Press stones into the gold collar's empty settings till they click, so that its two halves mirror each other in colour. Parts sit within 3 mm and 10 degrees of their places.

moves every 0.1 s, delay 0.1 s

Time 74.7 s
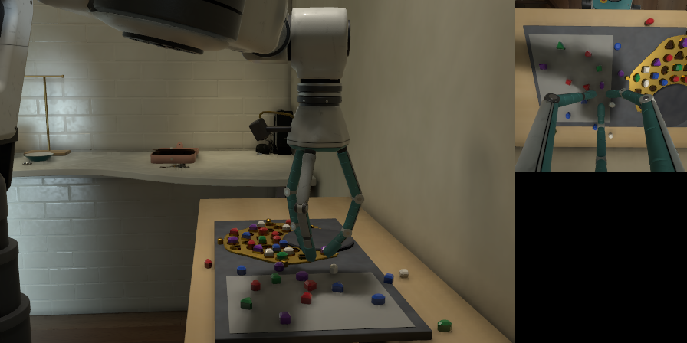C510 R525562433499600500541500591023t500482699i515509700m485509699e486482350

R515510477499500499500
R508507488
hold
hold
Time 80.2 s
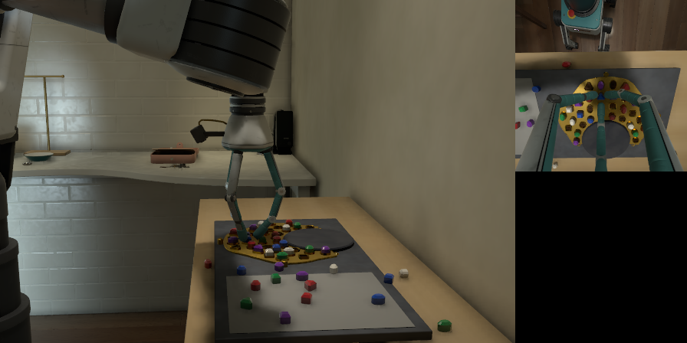C510 R498566478500600500544500590018t500486699i512507699m486508700e495491386

R500494504t500505500i496498500m505497500
R501498504i496498500
R500501503t500505500i496497500m505497500
R500502502t500505500i496497500m505497500
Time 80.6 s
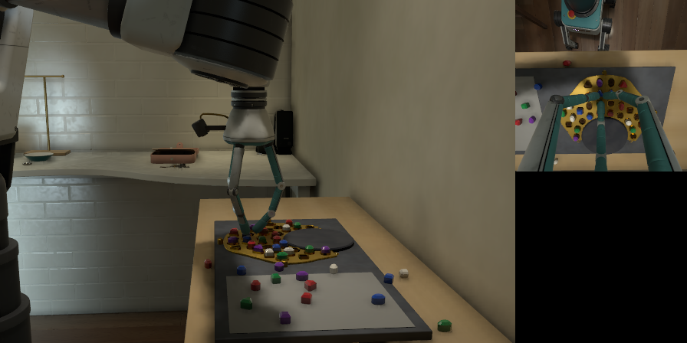C510 R499564479500600500544500590007t500491699i508505699m490505700e496489387

R499502502t500505500i496497500m505497500
R499503501t500504500i496498500m505497500
R499506501t500503499i496498498m504498498
R498510500t500506498i493496497m507496497
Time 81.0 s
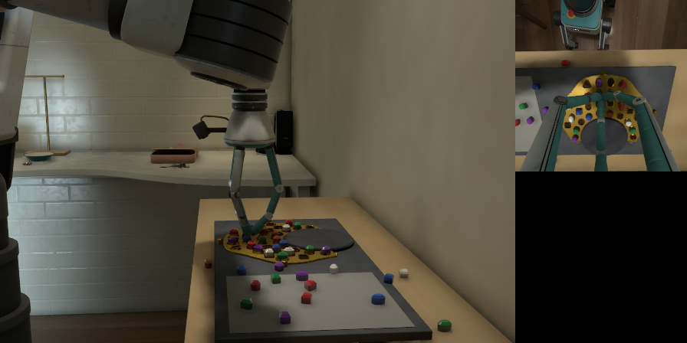C510 R499565479500600500544500590000t500495700i505503700m494503700e495489387

R498513499t500507497i491494496m509495496
R498516499t500507498i491494496m509494496
Rm509494496
hold
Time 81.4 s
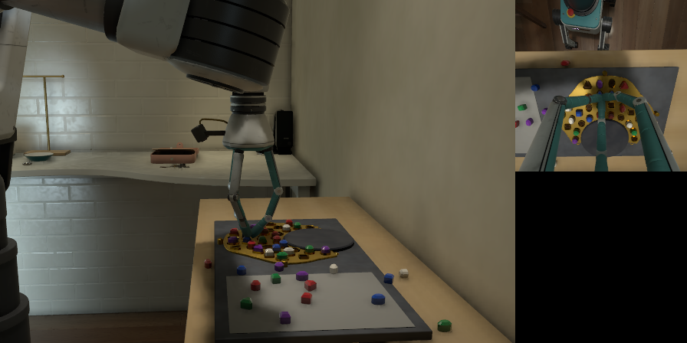C510 R499566478500600500544500590000t500497697i505504700m495504700e495490387

hold
R499501501
R499490500
R500484492500503500500t500500501i496496498m503496498
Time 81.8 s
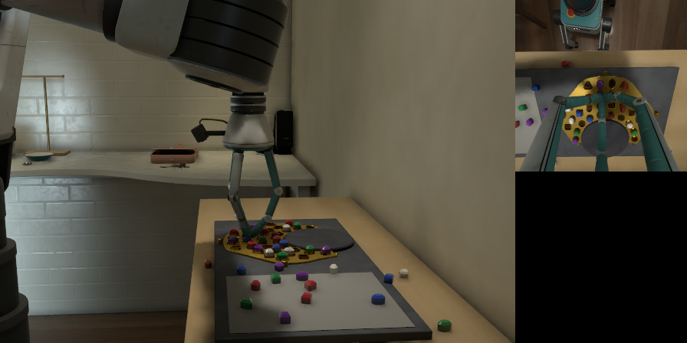C510 R499566478500600500544500590000t500497698i504505699m496505700e495490387

R500481480500506500500t500492500i505501499m495501499
R501483462500511499500t500487500i510505500m490505500
R502487448500516500500i510505500m491505500
R503492439500519500500t500494501e487494440
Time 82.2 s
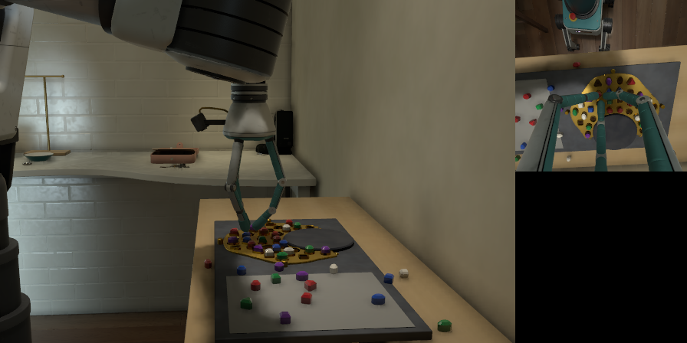C510 R499561471500600500551500586015t500486699i511507699m488507699e495488381

R503495436500519500500
R502500436499519500500t500499500
R502503437499519500500
R502506440499518500500
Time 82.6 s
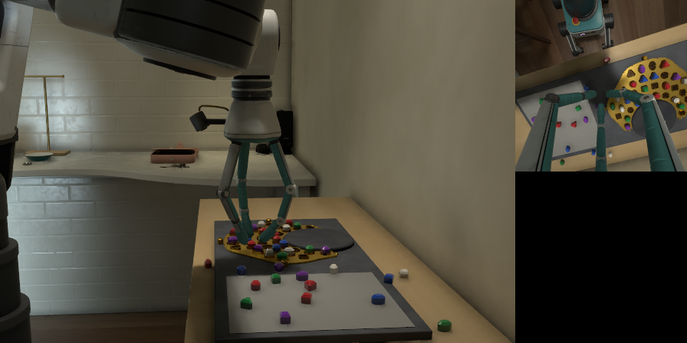C510 R501560446500600500571500570023t500482699i515509699m485509699e488487355

R503508445499517500500
R502510457499513500500
R501511471500510500500
R500508485
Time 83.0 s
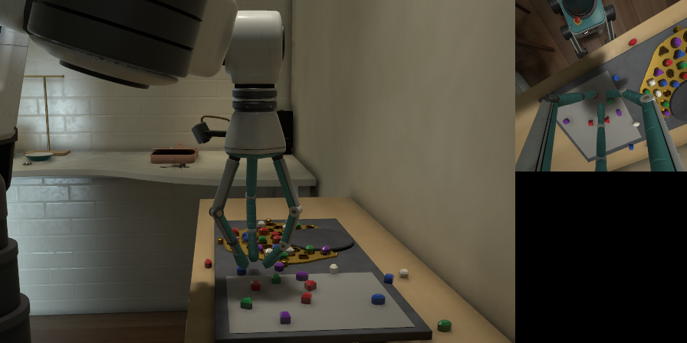C510 R502563430500600500582500557023t500482699i515509699m485509699e479488341

hold
hold
R499499501499500500500
hold
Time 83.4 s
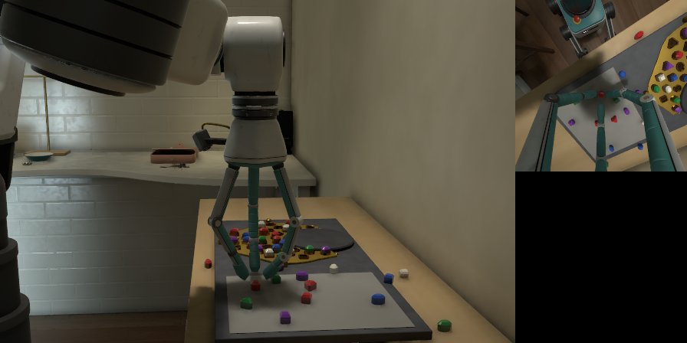C510 R502564428500600500583500555023t500482699i515509699m485509699e478488340

hold
R499505502t500501500i499499500m501499500
R499511502t500503499i496498499m504498499
R499513501t500501500i499500500m501500500
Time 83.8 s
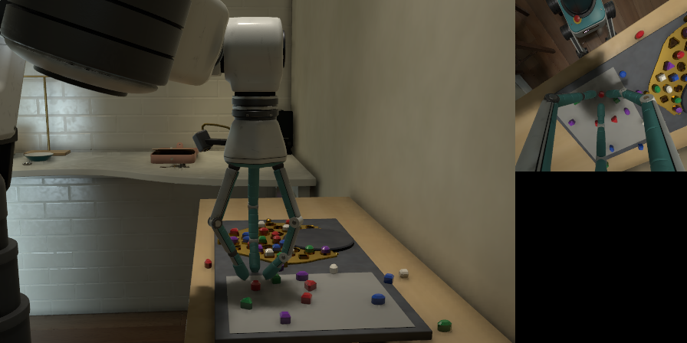C510 R502565428500600500583500555022t500483699i515508699m486508699e478488340

R499510501t500503499i497498499m503498499
R499505501t500500501i500500501m500500501
R499503501t500503501i497498501m503498501
Rt500503501
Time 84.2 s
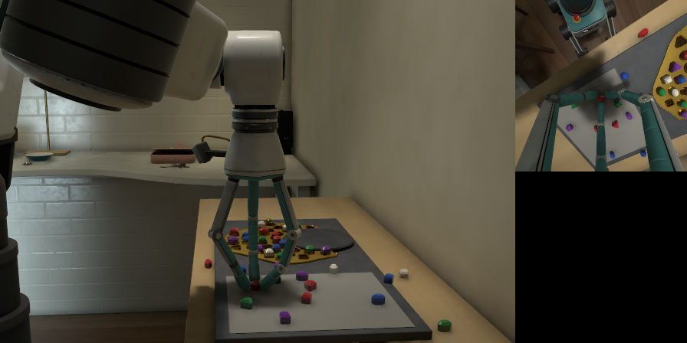C510 R502569428500600500583500555016t500485700i512507699m488507700e478491340

Rt500505500i496498500m504497500
Rt500506500i495497500m505497500
Rt500504498i495497498m505497498
hold
hold
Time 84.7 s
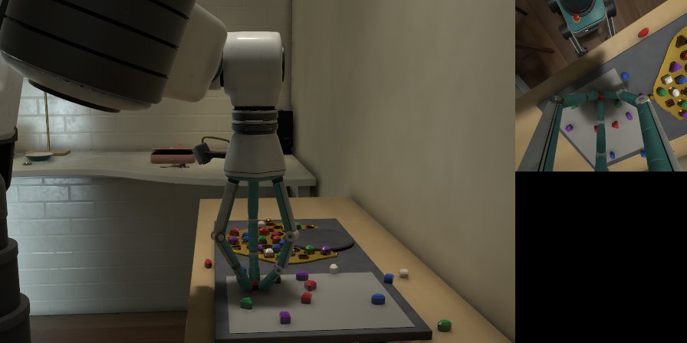C510 R502569428500600500583500555011t500488700i510506700m490506700e478491340

R499495501
R499491501
R500486501e501490497
R500483503
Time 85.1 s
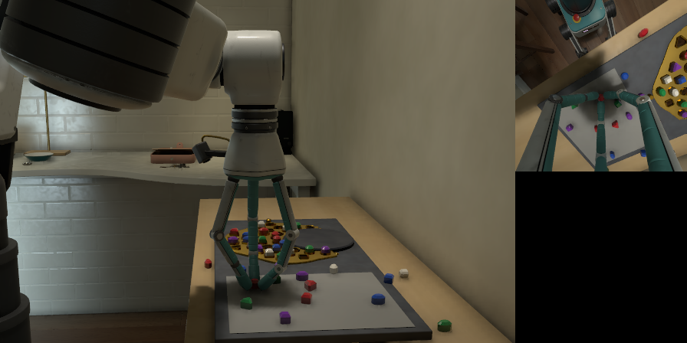C510 R502568428500600500583500555011t500488699i510506700m490505700e478491340

R499482511
R498483522
R497486539
R497488554
